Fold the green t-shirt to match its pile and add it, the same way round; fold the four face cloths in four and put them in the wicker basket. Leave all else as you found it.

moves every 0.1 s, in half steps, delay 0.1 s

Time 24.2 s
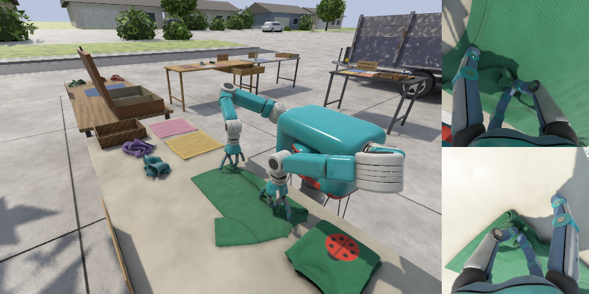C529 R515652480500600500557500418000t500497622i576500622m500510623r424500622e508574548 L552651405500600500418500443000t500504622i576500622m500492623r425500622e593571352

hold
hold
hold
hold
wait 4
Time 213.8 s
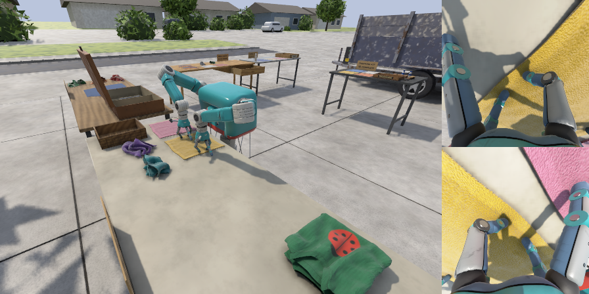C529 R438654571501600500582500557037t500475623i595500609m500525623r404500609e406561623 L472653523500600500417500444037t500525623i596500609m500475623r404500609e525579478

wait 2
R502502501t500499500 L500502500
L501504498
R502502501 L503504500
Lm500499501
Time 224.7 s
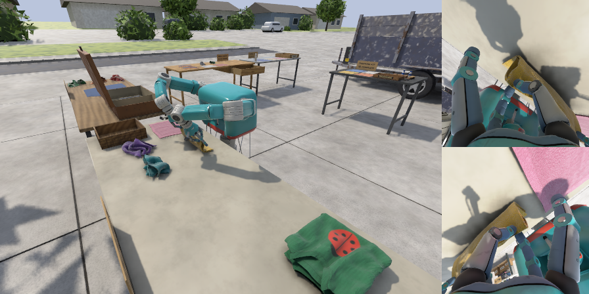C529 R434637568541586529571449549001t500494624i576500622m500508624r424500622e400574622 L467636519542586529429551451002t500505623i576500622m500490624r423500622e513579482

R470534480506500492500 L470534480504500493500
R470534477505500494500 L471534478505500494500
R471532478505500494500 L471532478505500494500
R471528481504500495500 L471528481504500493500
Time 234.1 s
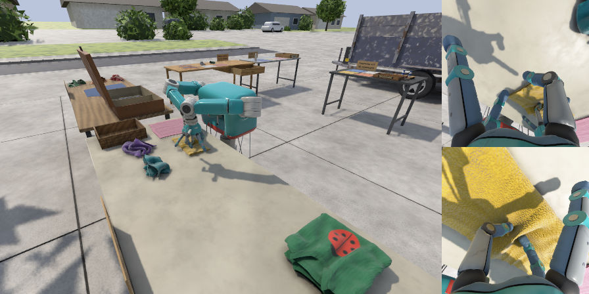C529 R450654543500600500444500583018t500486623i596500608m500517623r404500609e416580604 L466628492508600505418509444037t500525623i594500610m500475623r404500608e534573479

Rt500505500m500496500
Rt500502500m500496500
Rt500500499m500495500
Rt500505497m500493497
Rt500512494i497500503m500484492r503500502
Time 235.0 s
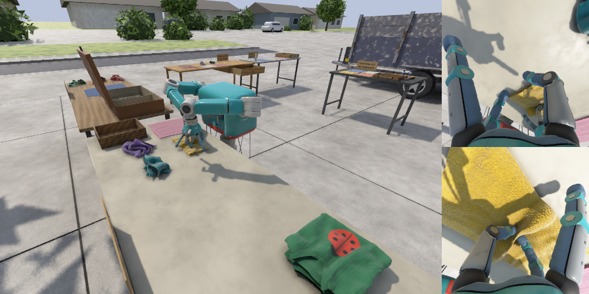C529 R450654544500600500444500583006t500493621i592500612m500512622r409500613e416580604 L466628492508600505418509444037t500525623i594500610m500475623r404500608e534573479

Ri494500504r506500504
Ri494500504r506500504
Ri494500504r506500504
R502496501i494500503r506500503
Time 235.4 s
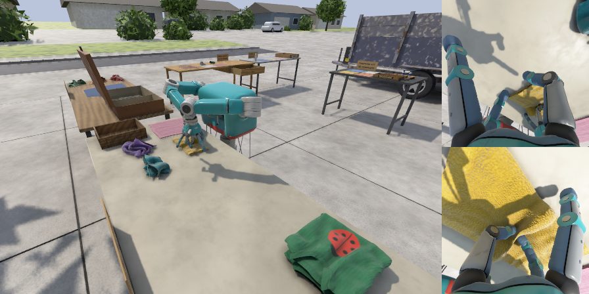C529 R450654544500600500444500583006t500493621i585500617m500512622r415500617e416580604 L466628492508600505418509444037t500525623i594500610m500475623r404500608e534573479

R502490501i494500503r505500503
R500480503i494500503r504500502
R500468503i495500503r504500502
R500456500
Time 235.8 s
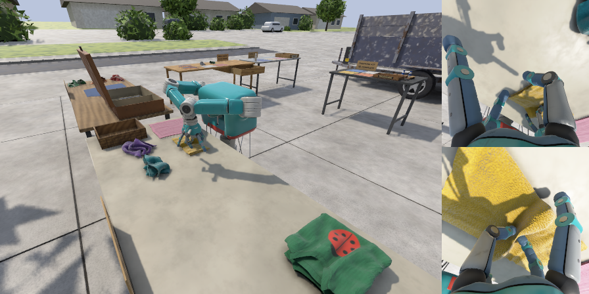C529 R450651544500600500444500583005t500493621i579500620m500512622r421500620e416579604 L466628492508600505418509444037t500525623i594500610m500475623r404500608e534573479

R500448500
R499446502r502500501
R499444502
R500444500
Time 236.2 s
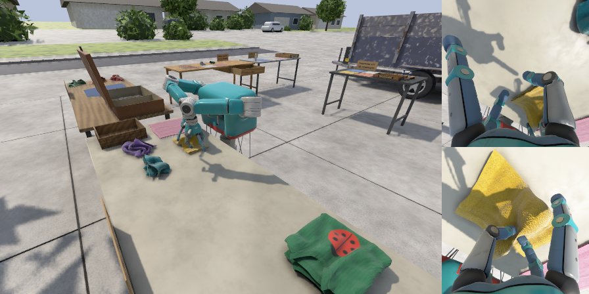C529 R449641544500600500444500583005t500493621i576500622m500512622r424500622e416574606 L466628492508600505418509444037t500525623i594500610m500475623r404500608e534573479

R500446500
R500446503
R500446503
R500446500500498500500e508474509
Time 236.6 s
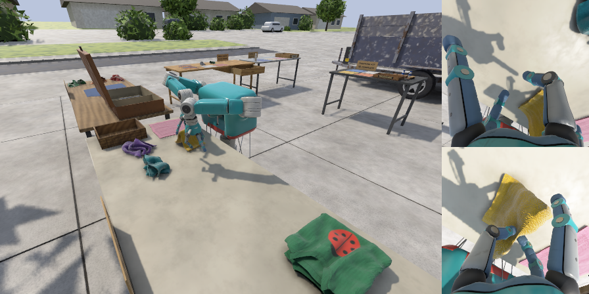C529 R449629544500600500444500583005t500493621i576500622m500512622r424500622e417568608 L466628492508600505418509444037t500525623i594500610m500475623r404500608e534573479

R500448500e509474508 Le503494503
R500454503500500500500
R500462503
R502472501
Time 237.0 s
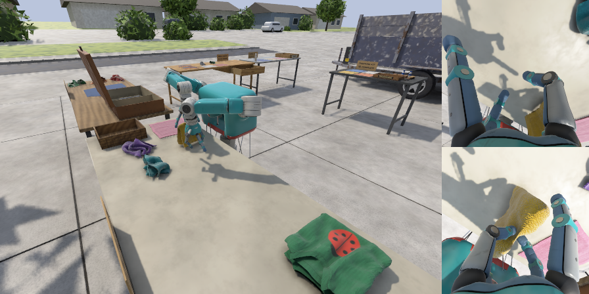C529 R449619544500600500443500582005t500493621i576500622m500512622r424500622e418563609 L466628492508600505418509443037t500525623i594500610m500475623r404500608e534572479

R503482500
R502490501
hold
hold
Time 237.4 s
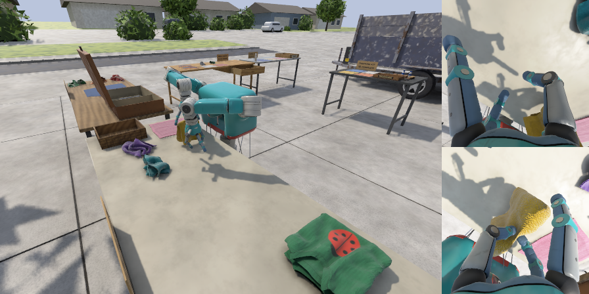C529 R449616544500600500443500582005t500493621i576500622m500512622r424500622e419562610 L466628492508600505418509444037t500525623i594500610m500475623r404500608e534572479

hold
hold
hold
hold
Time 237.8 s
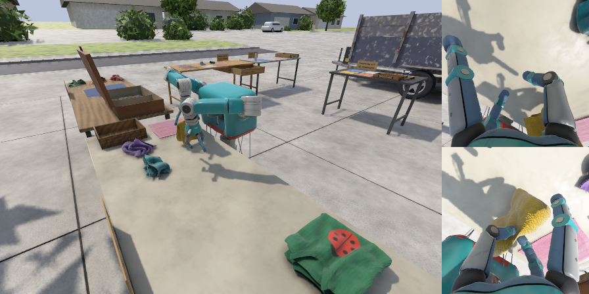C529 R449616544500600500443500582005t500493621i576500622m500512622r424500622e419562610 L466628492508600505418509444037t500525623i594500610m500475623r404500608e534572479

hold
hold
hold
hold
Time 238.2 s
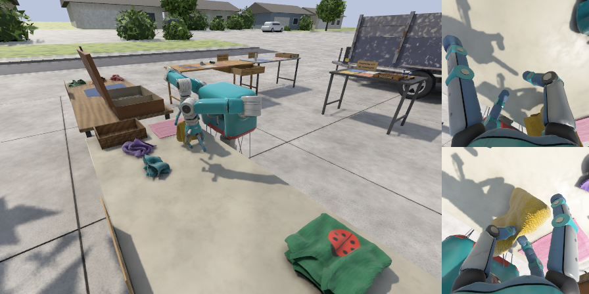C529 R449616544500600500443500582005t500493621i576500622m500512622r424500622e419562610 L466628492508600505418509444037t500525623i594500610m500475623r404500608e534572479

hold
hold
hold
hold
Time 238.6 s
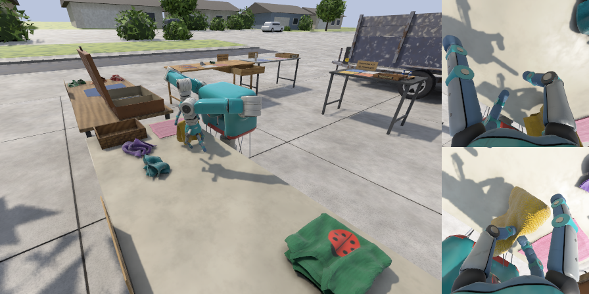C529 R449616544500600500443500582005t500493621i576500622m500512622r424500622e419562610 L466628492508600505418509444037t500525623i594500610m500475623r404500608e534572479

hold
hold
hold
hold
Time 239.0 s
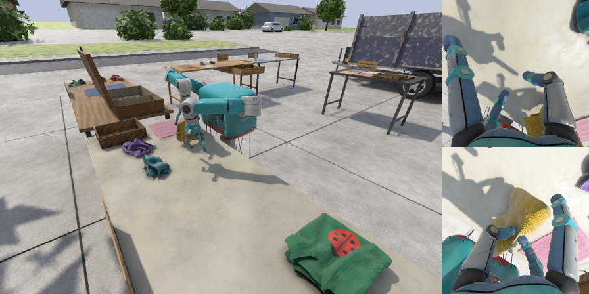C529 R449616544500600500443500582005t500493621i576500622m500512622r424500622e419562610 L466628492508600505418509444037t500525623i594500610m500475623r404500608e534572479

hold
hold
hold
hold
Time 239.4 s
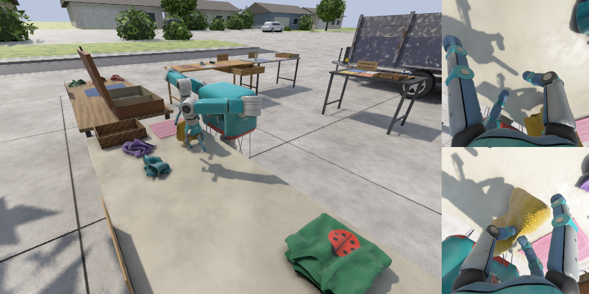C529 R449616544500600500443500582005t500493621i576500622m500512622r424500622e419562610 L466628492508600505418509444037t500525623i594500610m500475623r404500608e534572479

hold
hold
hold
R499496502
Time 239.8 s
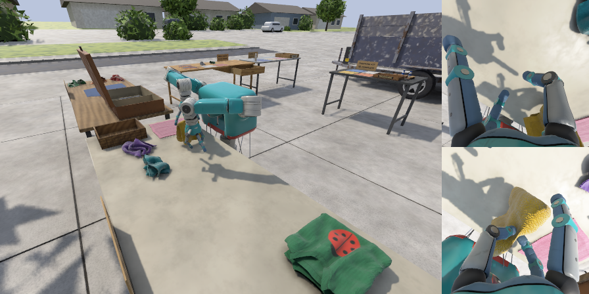C529 R449616544500600500443500582005t500493621i576500622m500512622r424500622e419562610 L466628492508600505418509444037t500525623i594500610m500475623r404500608e534572479

R495494503499502502500
R489490507499506502500
R487486510499508502500
R481482513499508502500
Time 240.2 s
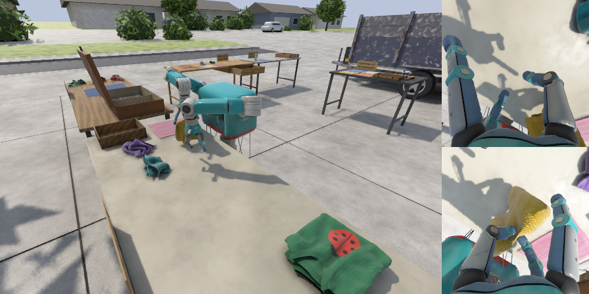C529 R447615544499600500445500584005t500493621i576500622m500512622r424500622e418561610 L466628492508600505418509444037t500525623i594500610m500475623r404500608e534572479

R476480513497510503500
R469474518495514503500
R465472520495516503500
R458470522496518505500
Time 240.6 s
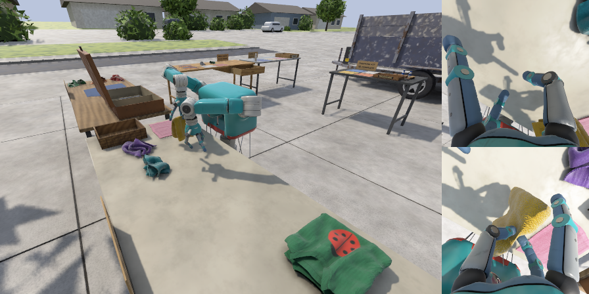C529 R441611548497600497453501588005t500493621i576500622m500511622r424500622e415558615 L466628492508600505418509444037t500525623i594500610m500475623r404500608e534572479

R453468525495520506500
R447466529495522506500
R441466529495524506500
R440470531492526506500
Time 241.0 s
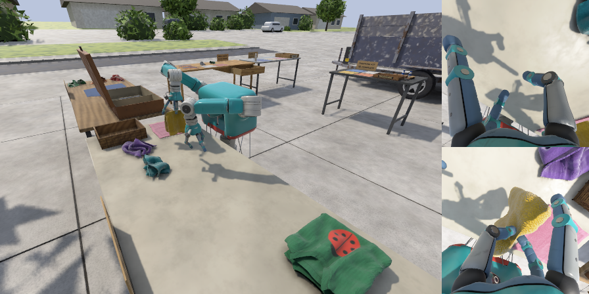C529 R429605553492600494467503594005t500493621i576500622m500511622r424500622e410554623 L466628492508600505418509444037t500525623i594500610m500475623r404500608e534572479

R440474531492526506500
R437476531491526505500
R437478531489526504500e483486551
R439480532489526504500
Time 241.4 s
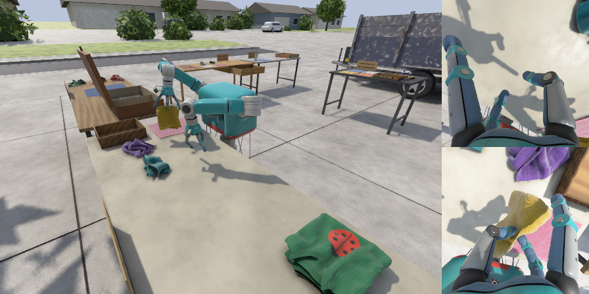C529 R415600559487599489486509599005t500493621i576500622m500511621r424500622e406551634 L466628492508600505418509444037t500525623i594500610m500475623r404500608e534572479

R439478532489528504500
R436478533489528504500
R436480533488528505500
R437482531488526505500
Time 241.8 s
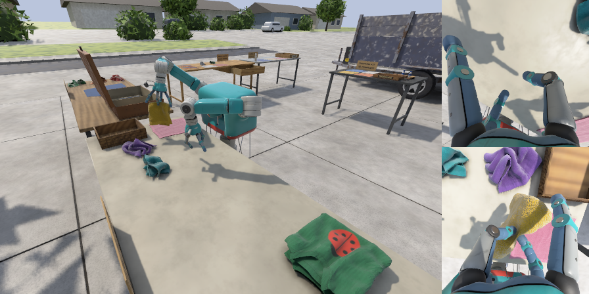C529 R401596566481597484506517598005t500493621i576500622m500511621r424500622e402550645 L466628492508600505418509444037t500525623i594500610m500475623r404500608e534572479

R439484529489526504500
R436484530489528504500
R437486528487528503500
R437488525486526504500
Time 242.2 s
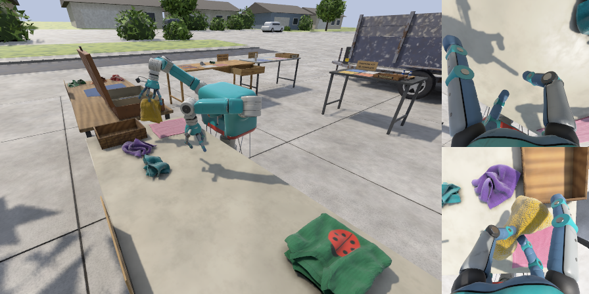C529 R387593573475595480526527593005t500493621i576500622m500511621r424500622e399550654 L466628492508600505418509444037t500525623i594500610m500475623r404500608e534572479

R435492524488526505500
R434494520489526504500
R433494517486526504500
R431496517485524506500
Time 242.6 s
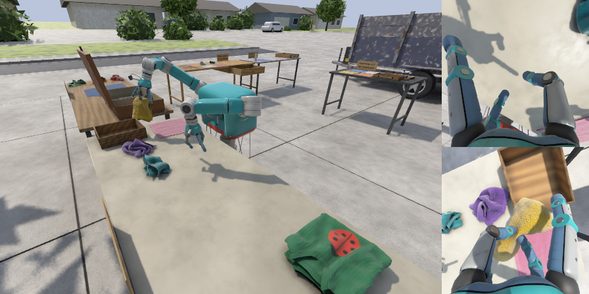C529 R372592577468592477542536583004t500493621i576500622m500511621r424500622e397552660 L466628492508600505418509444037t500525623i594500610m500475623r404500608e534572479

R427498515483522504500e493508518
R423498511483522504500
R423498508482520506500
R422500505482520506500
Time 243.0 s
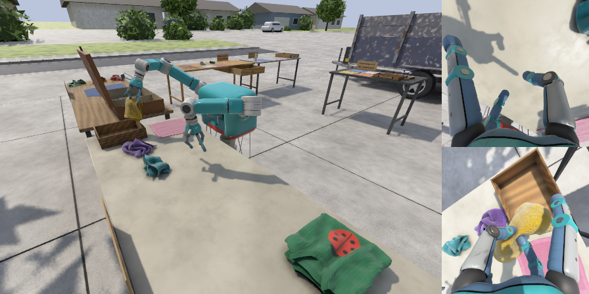C529 R355592580460587472554547570004t500493621i576500622m500511621r424500622e395554664 L466628492508600505418509444037t500525623i594500610m500475623r404500608e534572479

R423500501482520503500
R434500494483518504500
R444502492485518506500
R454506490488514505500
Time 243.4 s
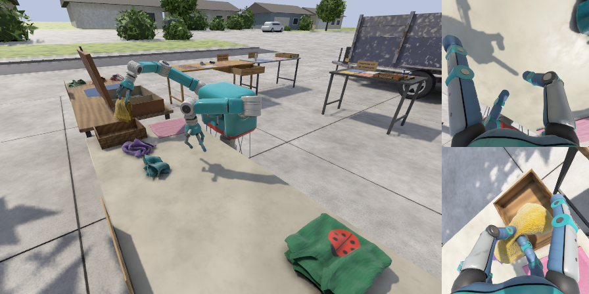C529 R339593579453582467561557555004t500493621i576500622m500511621r424500622e393558663 L466628492508600505418509444037t500525623i594500610m500475623r404500608e534572479

R461510491491508505500
R466516490492506504500
R472518490493506502500
R479514490495504503500
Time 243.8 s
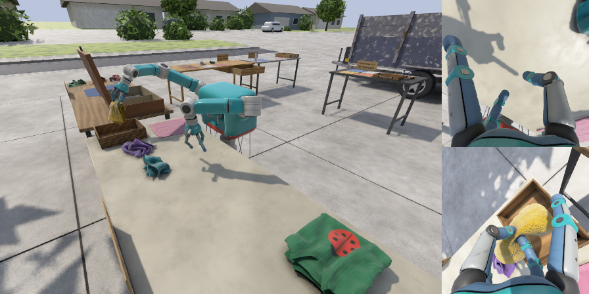C529 R330596577449578465563562547004t500493622i576500622m500510621r424500622e391562660 L466628492508600505418509444037t500525623i594500610m500475623r404500608e534572479

R485512493495502503500
R493506496496502502500
R496502499
hold
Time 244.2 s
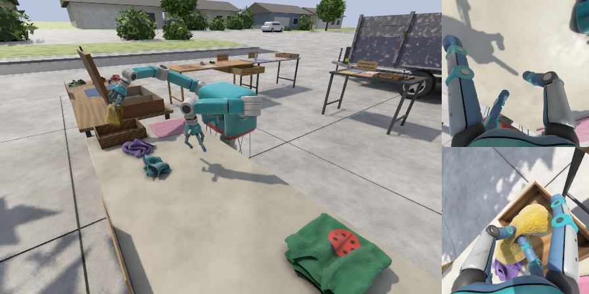C529 R327599575447577464563564544004t500493622i576500622m500510621r424500622e390564658 L466628492508600505418509444037t500525623i594500610m500475623r404500608e534572479

R500498500
hold
hold
hold
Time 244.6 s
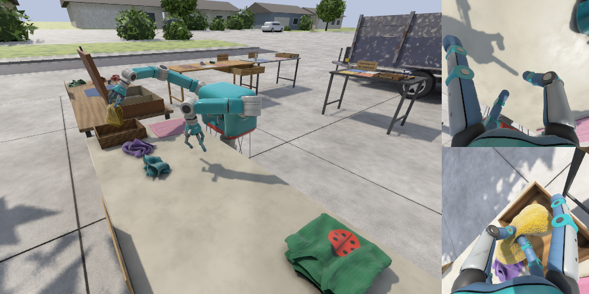C529 R326599575447577464563564544004t500493622i576500622m500510621r424500622e390565658 L466628492508600505418509444037t500525623i594500610m500475623r404500608e534572479

hold
hold
R503494503
hold
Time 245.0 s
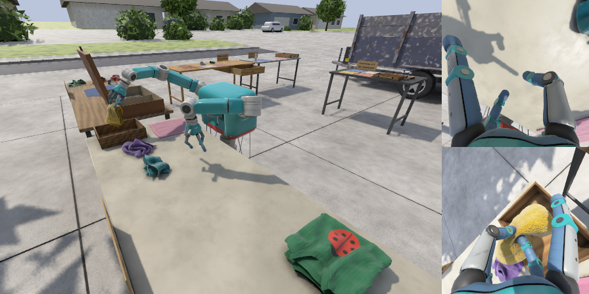C529 R326599575447577464563564544004t500493622i576500622m500510621r424500622e390565658 L466628492508600505418509444037t500525623i594500610m500475623r404500608e534572479

hold
hold
hold
hold
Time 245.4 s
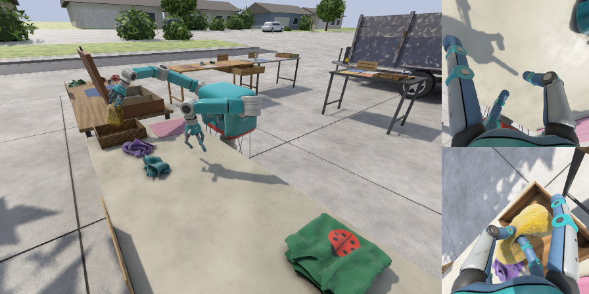C529 R327599575447577464563564544004t500493622i576500622m500510621r424500622e390565658 L466628492508600505418509444037t500525623i594500610m500475623r404500608e534572479

hold
hold
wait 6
R498496499
R497498497499500502500
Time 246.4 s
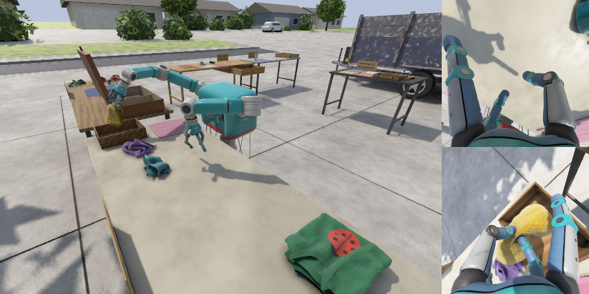C529 R327599575447577464563564544004t500493622i576500622m500510621r424500622e390565658 L466628492508600505418509444037t500525623i594500610m500475623r404500608e534572479

R492500494497500503500
R486500491497500503500
R482502487496500505500
R480504483495500506500
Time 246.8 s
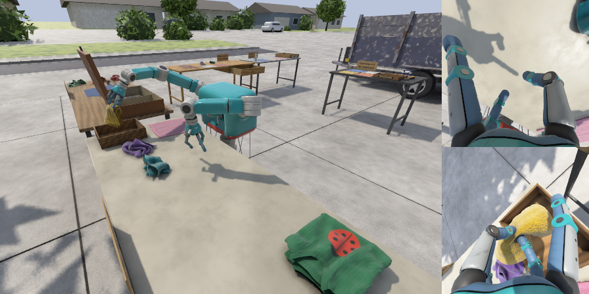C529 R324599574446575463562566543004t500493622i576500622m500510621r424500622e390566656 L466628492508600505418509444037t500525623i594500610m500475623r404500608e534572479

R476508482494502508500
R473512480494502508500
R473514480495500509500
R470516480494500510500
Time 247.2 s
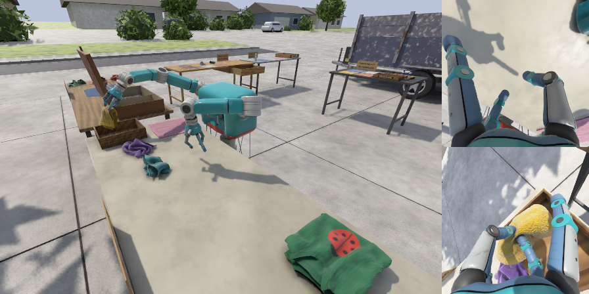C529 R319602569442571460559570540004t500493622i576500622m500510621r424500622e389569651 L466628492508600505418509444037t500525623i594500610m500475623r404500608e534572479

R470520480492500509500
R471524481494500508500
R473526482496500507500
R477532484496500507500
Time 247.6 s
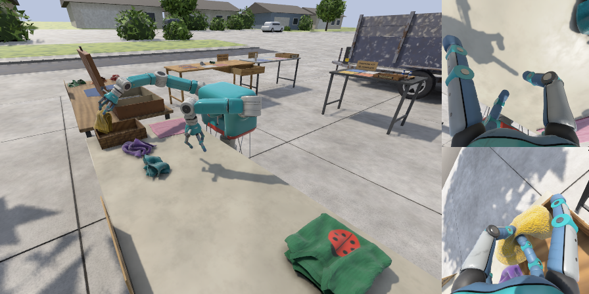C529 R312607565438565457554576537004t500493622i576500622m500510621r424500622e388575646 L466628492508600505418509444037t500525623i594500610m500475623r404500608e534572479

R486536488495500506500
R494536498
R505536504
R514534509
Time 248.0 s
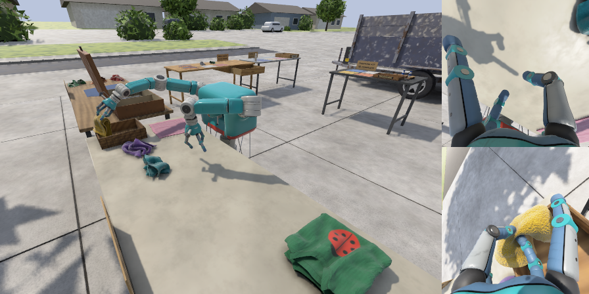C529 R308615562436562455551578535004t500492622i576500622m500510621r424500622e388580643 L466628492508600505418509444037t500525623i594500610m500475623r404500608e534572479

R523526516503500497500e496486523
R530518523506500492500e498482527
R536514525506500490500
R535516524506500490500
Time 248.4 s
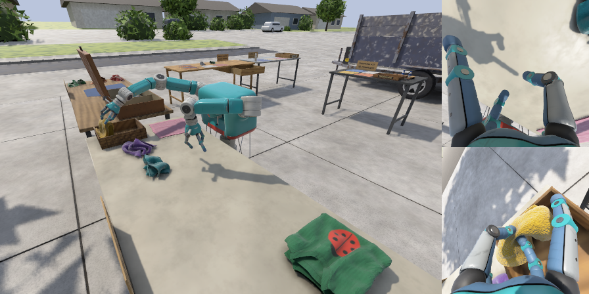C529 R313622565437565457553576537004t500492622i576500622m500510621r424500622e387579648 L466628492508600505418509444037t500525623i594500610m500475623r404500608e534572479

R532518521506500490500
R530518520508500491500
R524518518506500492500
R520518514504500493500
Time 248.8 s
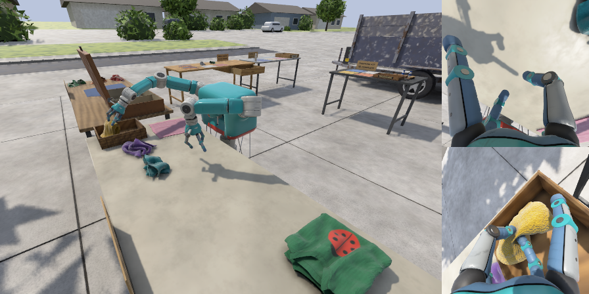C529 R320627570442571460558570541004t500493622i576500622m500510621r424500622e386577653 L466628492508600505418509443037t500525623i594500610m500475623r404500608e534572479

R517516511504500493500
R514510509
R509504505503500497500
R506502505
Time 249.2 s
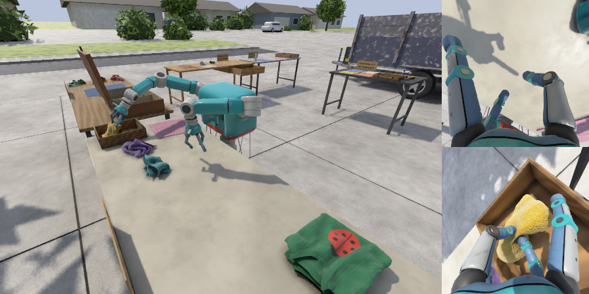C529 R323631572446575462561566543004t500493622i576500622m500510621r424500622e386577656 L466628492508600505418509444037t500525623i594500610m500475623r404500608e534572479

hold
hold
hold
R503500503501502498500
R509506505503502497500
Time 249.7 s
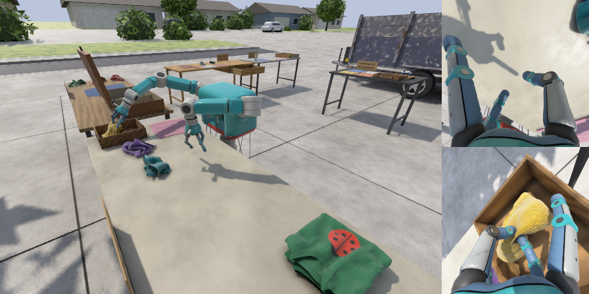C529 R324631573446576463562565543004t500493622i576500622m500510621r424500622e386577656 L466628492508600505418509444037t500525623i594500610m500475623r404500608e534572479

R515514510504500495500
R521520515505500491500
R524526518507500488500
R527528518507500488500
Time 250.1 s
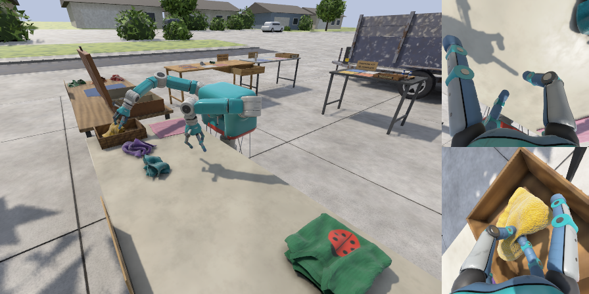C529 R327635575449579465565562545004t500493622i576500622m500510621r424500622e386577657 L466628492508600505418509444037t500525623i594500610m500475623r404500608e534572479

R527528518507500488500
R524526518509500486500
R526524516509500486500
R524522515509500486500
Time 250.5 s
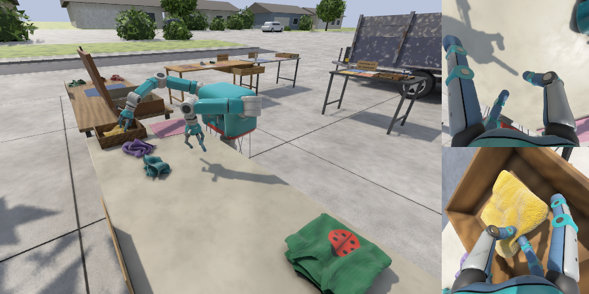C529 R332642579457585470570552548004t500493621i576500622m500511621r424500622e385579658 L466628492508600505418509444037t500525623i594500610m500475623r404500608e534572479

R521518515510500488500
R518516513510500488500
R515512510506500490500
R509506508502500494500
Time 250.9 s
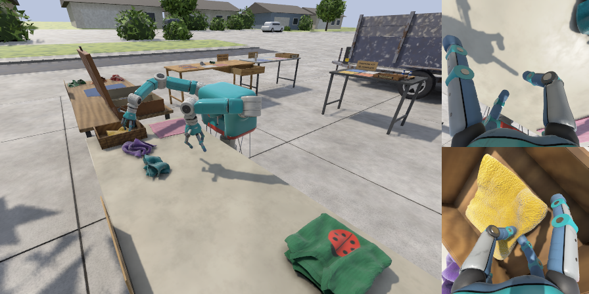C529 R337647582466591477575542552004t500493621i576500622m500511622r424500622e385580658 L466628492508600505418509444037t500525623i594500610m500475623r404500608e534572479

hold
R502498501
hold
hold
Rt500507495i498500501m500488493r502500501
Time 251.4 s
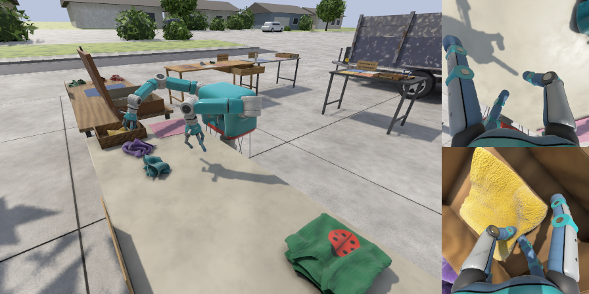C529 R338648583468592478576539552004t500494621i576500622m500511622r424500622e385580658 L466628492508600505418509444037t500525623i594500610m500475623r404500608e534572479

Rt500494500i497500501m500505501r503500501
Rt500493500
Rt500492500m500505500
Rt500490502m500506501
Rt500490502m500506501
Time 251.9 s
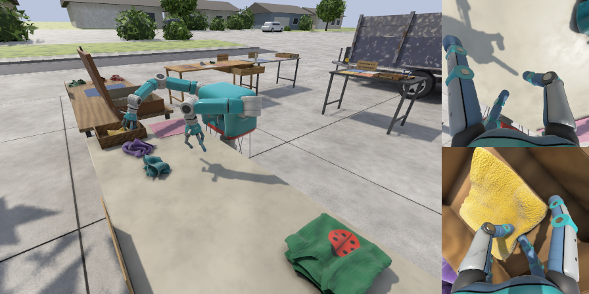C529 R338648583468592478576539552015t500487621i573500623m500515622r427500623e385580658 L466628492508600505418509444037t500525623i594500610m500475623r404500608e534572479

hold
hold
hold
hold
R504496501503500497500
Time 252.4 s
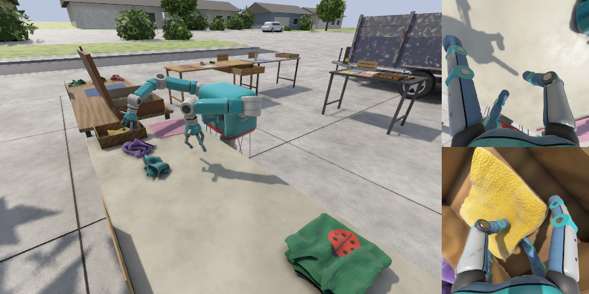C529 R338648583468592478576539552031t500477623i572500623m500521623r427500623e385580658 L466628492508600505418509444037t500525623i594500610m500475623r404500608e534572479

R506494502505500494500
R509492505507500488500
R509488508511500483500
R511476509514500480500
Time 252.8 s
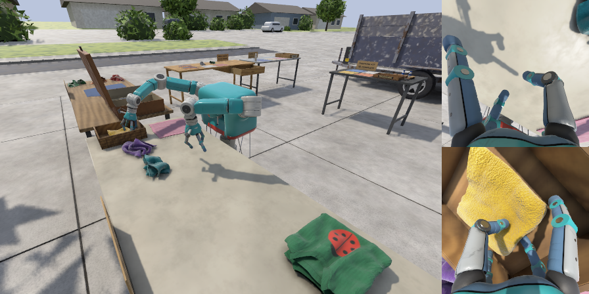C529 R339648583473594481578533553031t500477623i572500623m500521623r427500623e385581657 L466628492508600505418509444037t500525623i594500610m500475623r404500608e534572479

R514462509514498480500
R515446510511498483500
R517432511507500488500
R517430511e510462503
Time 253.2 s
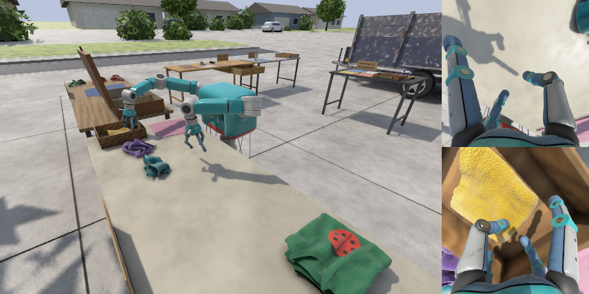C529 R342641585486599490581517556031t500477623i572500623m500521623r427500623e386579652 L466628492508600505418509444037t500525623i594500610m500475623r404500608e534572479

R517438511
R515454510
R509472508
R505484504
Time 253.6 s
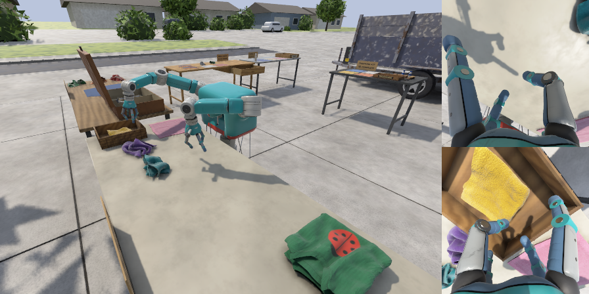C529 R345628587489599492582514556031t500477623i572500623m500521623r427500623e388572654 L466628492508600505418509444037t500525623i594500610m500475623r404500608e534572479

hold
hold
R502498501
Rt500498500i524500485m500504500r476500485
R503496503 L499496504
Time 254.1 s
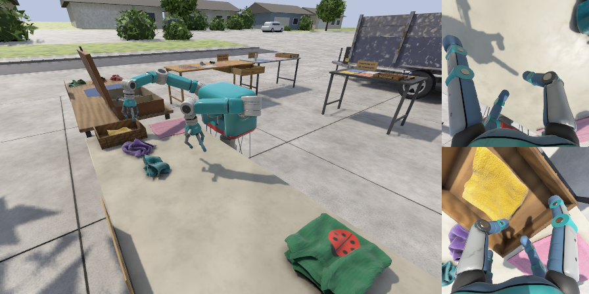C529 R345626588489599492582514556031t500477623i572500623m500521623r427500623e388571655 L466628492508600505418509444037t500525623i594500610m500475623r404500608e534572479

R505496507r481500487 L498496509
R509492511 L494496516
R513490516501502498500 L492494525500500503500
R517488520 L487494534500502503500
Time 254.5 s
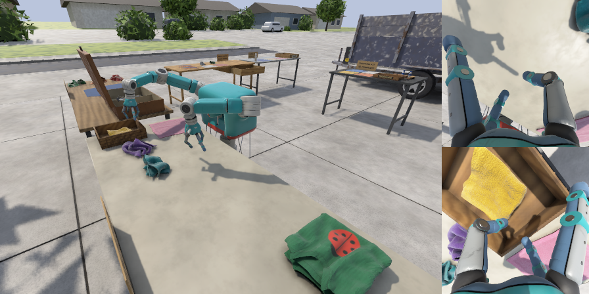C529 R346626589489599492582514556036t500475623i595500609m500525623r405500609e388570657 L465628493508600505418509443037t500525623i594500610m500475623r404500608e533572479

R521488525501500498500 L482494540
R524486531501502498500 L479492550499502502500
R529486534501502498500 L475494558
R535486540503502497500 L473494563499500502500
